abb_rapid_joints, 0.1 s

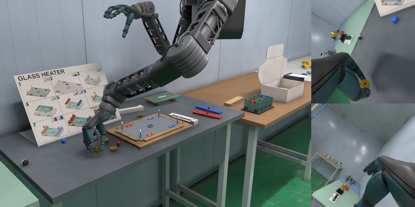R joints 10 6 -27 141 28 -64 -6, 419 42 449, 46 54 -70, 44 54 71, 96, tips 15 -12 123, 21 106 124, 4 106 125, -13 107 122. L joints 42 52 -80 94 13 -75 76, 502 368 37, -13 37 -92, -94 -35 0, 10, tips 15 -28 124, 16 -63 125, 7 -44 66, -10 -41 57. Torso joints 527. Base. Camera 359 1403 546, -7 -95 -31, -100 8 0
T_ROB_R: MoveAbsJ [10.1,6.3,-27.3,141.3,27.8,-64.1,-5.9], vmax, fine, tool0;
T_ROB_R: g_MoveTo 96.0;
T_ROB_R: Set_thumb [15.0,-12.0,123.1];
T_ROB_R: Set_index [21.1,105.7,124.2];
T_ROB_R: Set_middle [4.0,106.3,125.3];
T_ROB_R: Set_ring [-12.5,106.7,121.6];
T_ROB_L: MoveAbsJ [42.1,51.5,-80.2,93.9,12.5,-74.9,75.9], vmax, fine, tool0;
T_ROB_L: g_MoveTo 9.8;
T_ROB_L: Set_thumb [14.8,-28.5,124.3];
T_ROB_L: Set_index [15.7,-62.7,125.4];
T_ROB_L: Set_middle [6.8,-43.8,65.7];
T_ROB_L: Set_ring [-9.8,-41.2,57.5];
Set_torso [527.2];
Set_base [0.0,0.0,0.0];

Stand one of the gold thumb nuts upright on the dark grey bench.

T_ROB_R: MoveAbsJ [10.3,6.2,-27.3,141.3,27.7,-64.3,-5.8], vmax, fine, tool0;
T_ROB_L: MoveAbsJ [39.8,59.5,-78.0,97.3,16.3,-57.5,83.0], vmax, fine, tool0;
T_ROB_L: g_MoveTo 0.0;
T_ROB_L: Set_thumb [16.9,-40.5,121.3];
T_ROB_L: Set_index [17.0,-51.2,121.5];
T_ROB_L: Set_middle [6.8,-44.3,63.3];
T_ROB_L: Set_ring [-9.8,-41.6,56.7];
Set_torso [526.3];
